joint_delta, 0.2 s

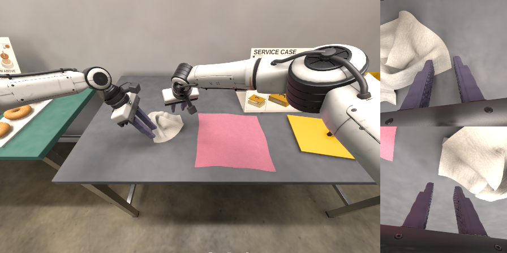R joints 96 -2 -116 58 -94 49 -130, 655 59 70, 47 16 -87, -31 95 0, 35. L joints 91 45 -103 88 111 -62 -52, 518 156 65, 2 -42 -91, -100 -5 0, 35. Torso joints 385. Base. Head 0 48. Camera 149 0 503, 67 0 -74, 0 -100 0

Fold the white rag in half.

R458483492450494475472500 L481483480503476549542500 B500500500
